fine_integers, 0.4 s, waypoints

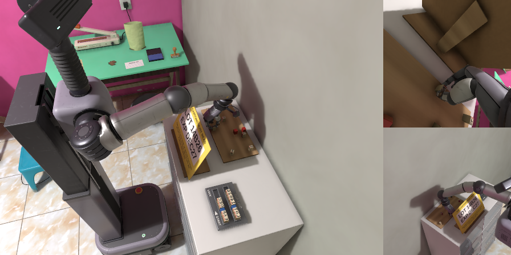R 515 24 33, 20 -1 -98, -98 3 -20, 5, tips 13 26 104, 13 50 105, 6 37 60, -8 34 54. Base. Camera 264 -672 899, 14 63 -76, 97 -23 -2
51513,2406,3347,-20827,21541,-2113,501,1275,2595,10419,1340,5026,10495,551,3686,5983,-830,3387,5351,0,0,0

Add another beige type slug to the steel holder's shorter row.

51555,2225,6133,-20826,21542,-2115,0,1373,3640,10119,1485,4214,10213,553,3690,5564,-830,3387,5077,-23,-3,0
